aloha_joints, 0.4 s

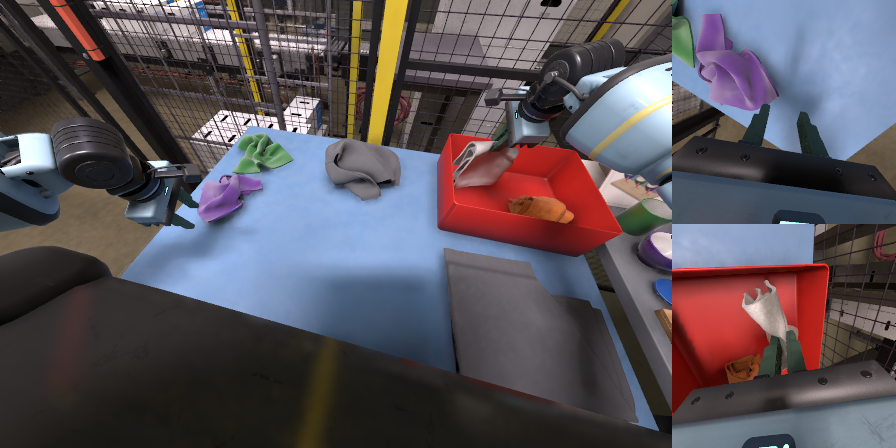R joints 113 23 -77 50 -110 75 107, 754 -250 163, 40 1 -91, 90 16 40, 9. L joints 96 88 -75 131 73 -78 -30, 401 410 107, 25 6 -97, -93 -26 -26, 39. Torso joints 405. Base. Head 14 54. Camera 184 18 500, 56 14 -81, 25 -97 0
[1.680, 1.540, -1.312, 2.285, 1.278, -1.361, -0.525, 0.36, 1.971, 0.405, -1.338, 0.868, -1.924, 1.307, 1.866, 0.08, 0.405, 0.000, 0.000, 0.000, 0.251, 0.951]

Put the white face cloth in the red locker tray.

[1.680, 1.540, -1.312, 2.285, 1.278, -1.360, -0.526, 0.35, 1.945, 0.395, -1.329, 0.850, -1.939, 1.287, 2.012, 0.05, 0.405, 0.000, 0.000, 0.000, 0.251, 0.951]
